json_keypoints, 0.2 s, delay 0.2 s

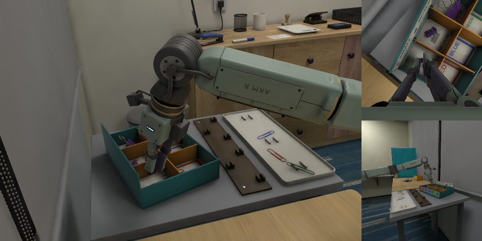R 918 -60 75, 21 -26 -94, -76 -65 1, 6. Base. Camera 991 464 441, -23 -86 -46, -96 28 -5
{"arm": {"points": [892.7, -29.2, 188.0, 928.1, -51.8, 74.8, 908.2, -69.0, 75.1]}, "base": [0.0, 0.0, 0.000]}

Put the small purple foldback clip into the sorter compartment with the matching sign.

{"arm": {"points": [896.5, -27.8, 152.9, 931.4, -51.3, 40.1, 916.5, -65.0, 40.1]}, "base": [-0.2, 0.1, 0.000]}
